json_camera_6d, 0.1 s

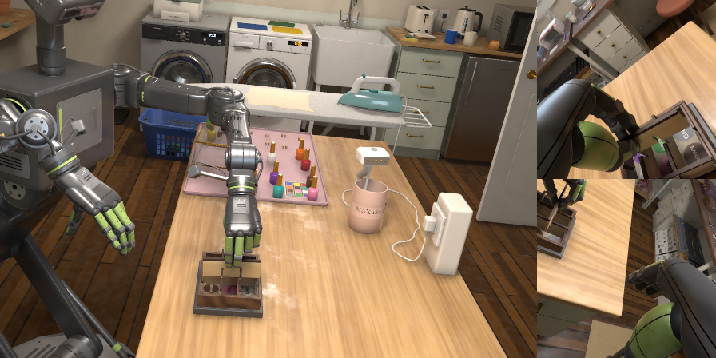R -309 106 1070, -10 91 41, 97 19 -18, 96, tips 15 -12 123, 21 106 124, 4 106 125, -13 107 122, -28 104 102. L -75 173 1246, -6 94 33, -9 -34 94, 0, tips 15 -40 124, 24 -54 125, 6 -55 125, -10 -43 56, -22 -42 51. Base. Camera 1626, 11 -91 -41
{"right": {"position": [-0.309, 0.106, 1.070], "rotation": [0.237, -0.381, 0.894, 0.966, 0.189, -0.176], "gripper": 0.096, "thumb": [0.015, -0.012, 0.123], "index": [0.021, 0.106, 0.124], "middle": [0.004, 0.106, 0.125], "ring": [-0.013, 0.107, 0.122], "little": [-0.028, 0.104, 0.102]}, "left": {"position": [-0.075, 0.173, 1.246], "rotation": [-0.994, -0.022, -0.103, -0.090, -0.337, 0.937], "gripper": 0.000, "thumb": [0.015, -0.040, 0.124], "index": [0.024, -0.054, 0.125], "middle": [0.006, -0.055, 0.125], "ring": [-0.010, -0.043, 0.056], "little": [-0.022, -0.042, 0.051]}, "base": [0.000, 0.000, 0.000]}

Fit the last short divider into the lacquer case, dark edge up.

{"right": {"position": [-0.309, 0.106, 1.070], "rotation": [0.237, -0.380, 0.894, 0.966, 0.190, -0.176], "gripper": 0.096, "thumb": [0.015, -0.012, 0.123], "index": [0.021, 0.106, 0.124], "middle": [0.004, 0.106, 0.125], "ring": [-0.013, 0.107, 0.122], "little": [-0.028, 0.104, 0.102]}, "left": {"position": [-0.075, 0.177, 1.248], "rotation": [-0.994, -0.021, -0.103, -0.089, -0.343, 0.935], "gripper": 0.000, "thumb": [0.015, -0.050, 0.121], "index": [0.022, -0.049, 0.123], "middle": [0.006, -0.051, 0.123], "ring": [-0.011, -0.042, 0.056], "little": [-0.021, -0.042, 0.050]}, "base": [0.000, 0.000, 0.000]}
